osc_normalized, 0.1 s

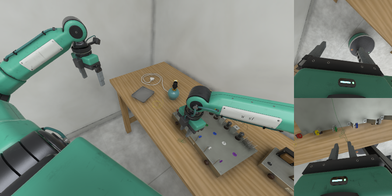R 474 48 110, 0 0 -100, -56 -83 0, 30. L 396 506 282, 0 0 -100, 0 -100 0, 110. Base. Camera 125 45 604, 62 38 -69, 52 -86 0

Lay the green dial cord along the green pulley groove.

[-0.006, -0.011, 0.001, 0.004, 0.003, 0.002, 0.51, 0.000, 0.000, 0.000, 0.000, 0.000, 0.000, -1.00, 0.000, 0.000, 0.000]
